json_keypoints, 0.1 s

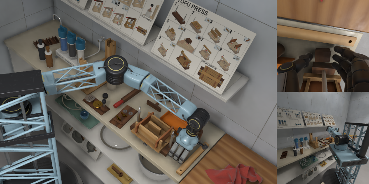R -261 -775 37, 6 10 -99, -60 80 4, 64, tips 0 -45 176, 30 43 178, 0 42 178, -30 43 178. Camera -1097 -153 1422, 66 -27 -70, -30 -95 9
{"arm": {"points": [-268.5, -786.8, 156.0, -236.1, -808.6, 35.1, -285.9, -741.7, 38.5], "thumb": [0.0, -44.6, 176.0], "index": [30.3, 42.9, 178.3], "middle": [0.0, 42.2, 178.4], "ring": [-30.3, 42.7, 178.2]}}

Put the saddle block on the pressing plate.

{"arm": {"points": [-267.8, -786.6, 156.0, -236.7, -806.8, 35.2, -284.1, -743.2, 38.4], "thumb": [0.0, -40.6, 176.0], "index": [30.3, 38.9, 178.3], "middle": [0.0, 38.2, 178.4], "ring": [-30.3, 38.7, 178.2]}}
